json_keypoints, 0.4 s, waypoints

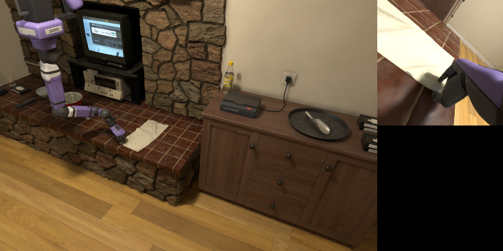R 228 -244 19, 1 2 -100, -5 -100 -2, 11, tips 15 28 122, 15 70 123, 6 36 87, -9 31 78, -19 32 70. Base. Camera -968 -1367 1241, 75 36 -56, 45 -89 3
{"arm": {"points": [226.8, -245.7, 138.7, 228.4, -228.3, 19.0, 227.0, -258.9, 18.5], "thumb": [15.0, 27.7, 121.7], "index": [14.9, 70.4, 123.1], "middle": [6.3, 36.3, 86.9], "ring": [-8.7, 31.2, 78.2], "little": [-18.6, 32.4, 70.4]}, "base": [0.0, 0.0, 0.000]}

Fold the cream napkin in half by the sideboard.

{"arm": {"points": [226.8, -245.7, 138.8, 228.3, -232.0, 19.0, 227.2, -255.2, 18.6], "thumb": [15.1, 32.9, 121.7], "index": [15.6, 66.9, 122.3], "middle": [6.2, 35.7, 86.6], "ring": [-8.8, 31.1, 77.7], "little": [-18.3, 32.6, 70.9]}, "base": [0.0, -0.1, 0.000]}
